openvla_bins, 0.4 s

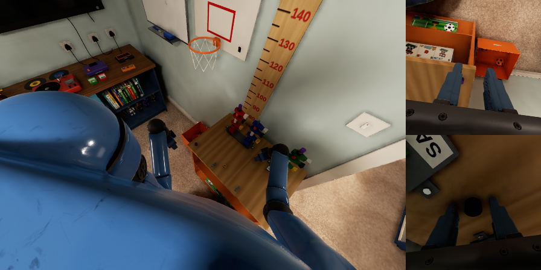R 381 153 913, -8 32 94, -94 28 -18, 48. L -178 59 813, 13 43 89, -64 -65 41, 34. Base. Camera 1593, 0 -53 -85

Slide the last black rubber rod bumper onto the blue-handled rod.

128 128 128 128 128 128 0 128 128 128 128 128 128 93 128 128 128
